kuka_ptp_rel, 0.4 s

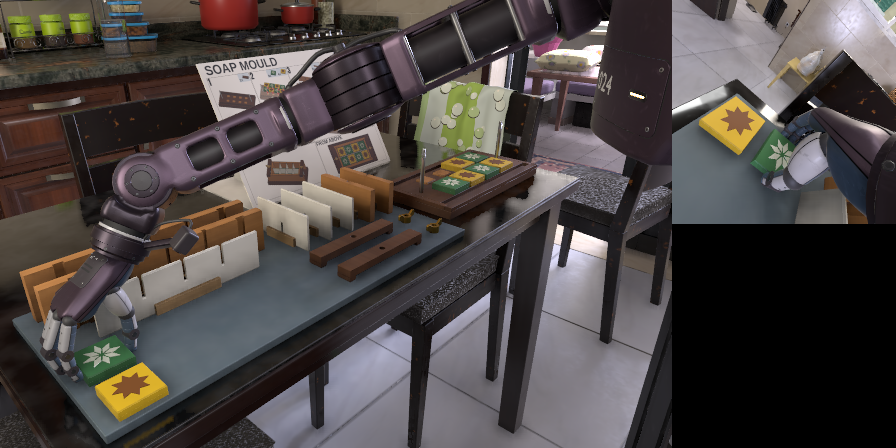R joints 64 3 -77 25 95 -42 -41, 636 9 785, -3 3 -100, 65 76 0, 50, tips 13 8 105, 18 70 106, 4 70 105, -11 70 102, -23 67 92. Torso joints 672. Base. Camera 349 471 1166, 4 -91 -42, -100 -4 -1

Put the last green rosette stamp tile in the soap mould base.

PTP_REL {A1 4.91, A2 13.71, A3 -7.42, A4 27.16, A5 -7.91, A6 -1.52, A7 23.26}
GRIP(35.3)
